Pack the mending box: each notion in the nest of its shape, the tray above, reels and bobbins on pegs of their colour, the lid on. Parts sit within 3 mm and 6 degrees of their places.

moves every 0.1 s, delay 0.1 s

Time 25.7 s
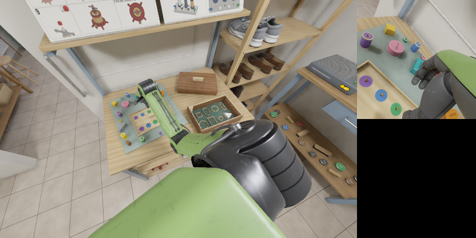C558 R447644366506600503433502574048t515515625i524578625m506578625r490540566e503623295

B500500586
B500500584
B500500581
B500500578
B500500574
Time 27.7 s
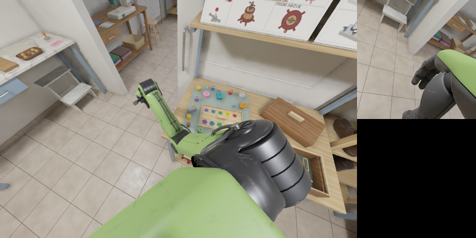C558 R448644367506600503433502574048t515515625i524578625m506578625r490540566e504623295

R521499506500508500500t500497500i500504500m500503500
R531499508500512501500m500503500
R536499510499515501500
R541498511499518502500
R543497512500519502500
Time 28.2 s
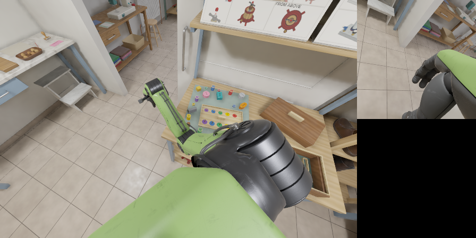C558 R459644370505600502446501584054t515513625i524581625m507581625r490540566e512625296

R543498512500519502500
R542498512500519502500
R541498511500520502500
R540498511500520502500
R538498510500519502500
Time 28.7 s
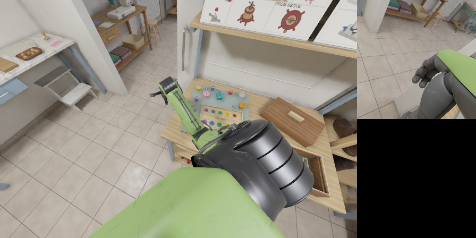C558 R481643375501600500479500598054t515512625i524582625m507581625r490540566e529625300

R537498510500519502500
R536498510500520502500
R536498510501520502500
R536498509501520502500
R534497509501519501500
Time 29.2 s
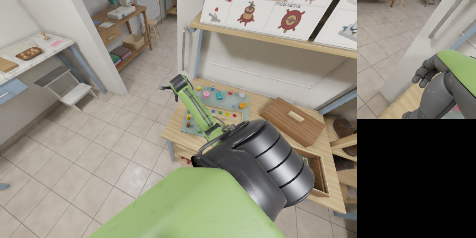C558 R500642380497600501515499599054t515512625i524582625m507581625r490540566e543622303

R533498508501519501500
R533498508501520501500
R532499508501520501500
R531498508501520501500
R531498508501520501500
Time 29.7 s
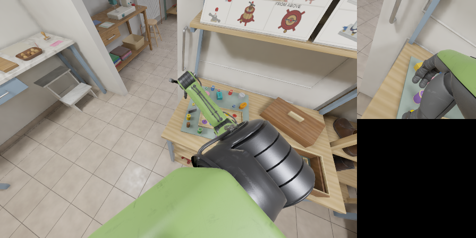C558 R518641385495600505551499586054t515512625i524582625m507581625r490540566e554617307

R530498508502520501500
R530498507502519501500
R530498507501519500500
R530498507501520500500
R530498507501520500500
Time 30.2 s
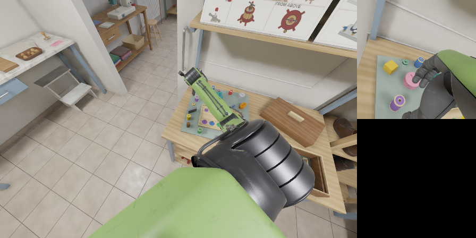C558 R532640389495600509576498565054t515512625i524582625m507581625r490540566e558613310

R531498508502519500500
R531498508502519499500
R532498507501520499500
R534497508501520499500
R536498509501520499500
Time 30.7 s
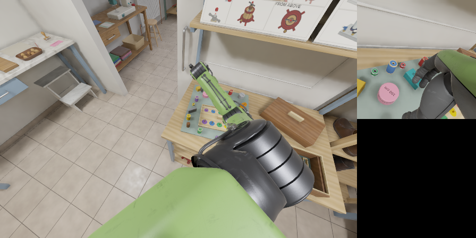C558 R548640393499599512594497534054t515512625i524582625m507581625r490540566e560608315

R538498510501519499500
R539498510501518499500
R539497510502517499500
R536497509502515499500
R532498507502512499500
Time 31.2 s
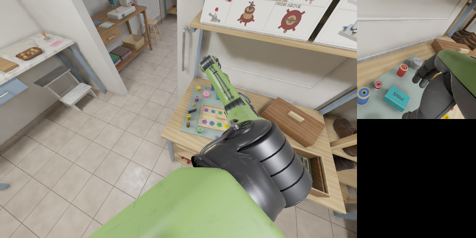C558 R568639399505599513600495500054t515512625i524582625m507581625r490540566e561600321

R520499503
R507499501501502499500
hold
hold
R500500499
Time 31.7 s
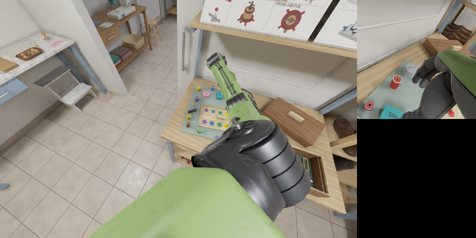C558 R577638401507599514599494489054t515512625i524582625m507581625r490540566e562597323

hold
R500502500
R500508500e500509500
R499516500e500517500
R499519500e500520501
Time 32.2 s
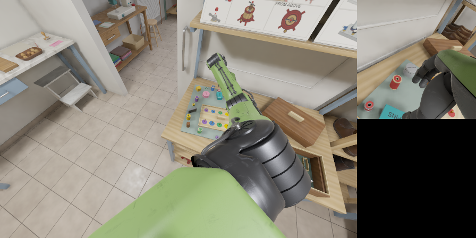C558 R577639401508599515599494489054t515512625i524582625m507581625r490540566e562597323

R500515501e500515501
hold
hold
hold
hold
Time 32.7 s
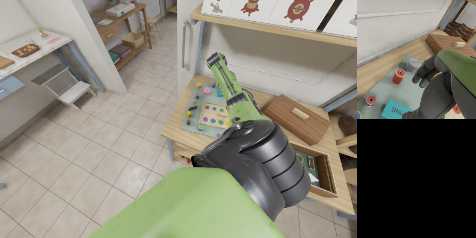C558 R577638401508599514599494489054t515512625i524582625m507581625r490540566e562597323

hold
R498508503501499501500
R497516506501497502500
R497523505501497502500
R498526502501498502500
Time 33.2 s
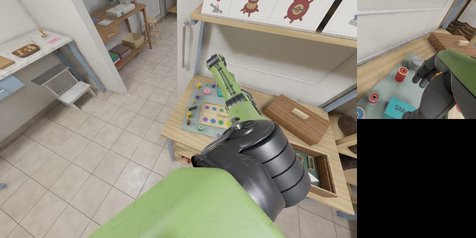C558 R576641402506599515600495491054t515512625i524582625m507581625r490540566e561598323

R499525500
R501521500501499501500
R500517500501499501500
R500513500
R500509500500500501500
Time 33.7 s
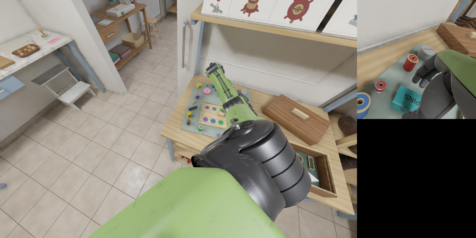C558 R576653402503599517600498494054t515512625i524582625m507581625r490540566e559601322

R500507500
R499504500
hold
hold
hold
